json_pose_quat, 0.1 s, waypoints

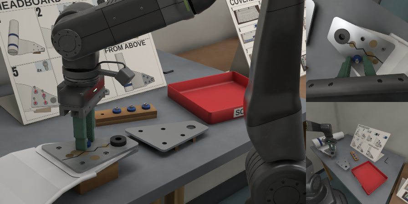R 309 276 67, 0 0 -100, -73 69 0, 28. Base. Camera -519 575 530, 81 -44 -40, -47 -88 1
{"arm": {"position": [0.309, 0.276, 0.067], "rotation": [0.002, -0.395, 0.919, 0.001], "gripper": 0.028}, "base": [0.000, 0.000, 0.000]}

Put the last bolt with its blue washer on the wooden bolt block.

{"arm": {"position": [0.309, 0.275, 0.067], "rotation": [0.002, -0.401, 0.916, 0.001], "gripper": 0.000}}
